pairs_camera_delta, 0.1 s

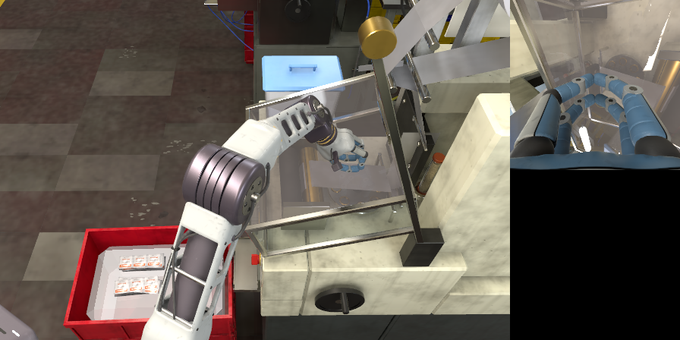R 274 -23 1167, 63 41 66, -77 38 51, 0, tips 18 -7 145, 18 5 146, -18 6 146, -18 -6 146. Camera 2160, 1 -64 -77

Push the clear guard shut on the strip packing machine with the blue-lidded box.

position x=+36 y=+24 z=+31 rotation rx=-1.3 ry=-1.6 rz=+2.6 grip=+1 thumb thumb_x=+0 thumb_y=+1 thumb_z=+0 index index_x=+0 index_y=-4 index_z=-1 middle middle_x=+0 middle_y=-4 middle_z=-2 ring ring_x=+0 ring_y=+5 ring_z=-2
